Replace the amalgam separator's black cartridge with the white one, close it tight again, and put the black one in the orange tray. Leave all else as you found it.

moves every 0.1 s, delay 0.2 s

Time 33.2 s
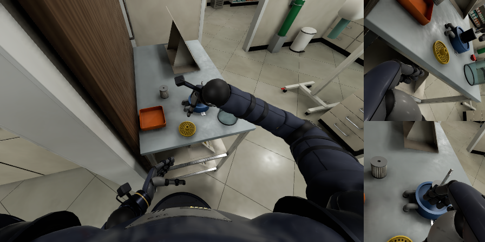C556 R513605348469595508523499597092t515494624i521601625m503601626r487601623l472596607e595591301 L497629283593517533537457418096t515512623i521394624m504394625r487393622l472396602e417607180

R519476541501506504500r500501500
R520485544501506504500e504486505
R520495543501505504500e504492502
R516511535501505503500e503502497
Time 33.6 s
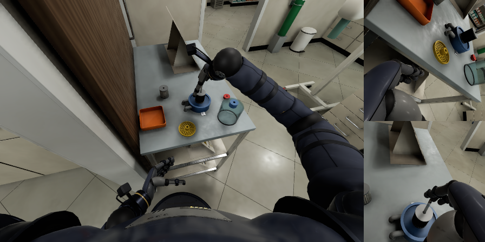C556 R520593364465593511531500595096t515488623i521604625m503607626r487607622l472604602e596584304 L497629283593517533537457418096t515512623i521394624m504394625r487393622l472396602e417607180

R511525524502504503500
R506534512502503502500
R502537503
R499531500
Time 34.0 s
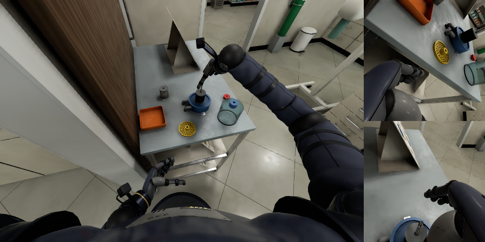C556 R526599378461591515537500593096t515488623i521604625m503607626r487607622l472604602e597584304 L497629283593517533537457418096t515512623i521394624m504394625r487393622l472396602e417607180

R499522499
R500511500
hold
hold
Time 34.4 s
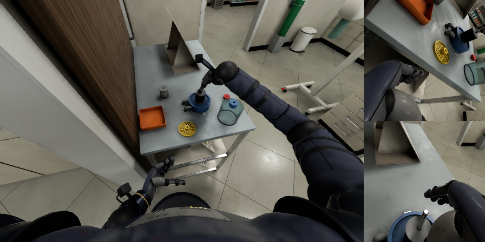C556 R526610378461591516537500593096t515488623i521604625m503607626r487607622l472604602e597590300 L497629283593517533537457418096t515512623i521394624m504394625r487393622l472396602e417607180

hold
R500506499t500513501i500492500m501491499r500492500l500494503
R499514500t500516501i500488500m501488499r500488500l501491504
R499521500t500514501i500488500m500489500r500489500
R500522500t500512500i500489500m500487500r500489500l500496502
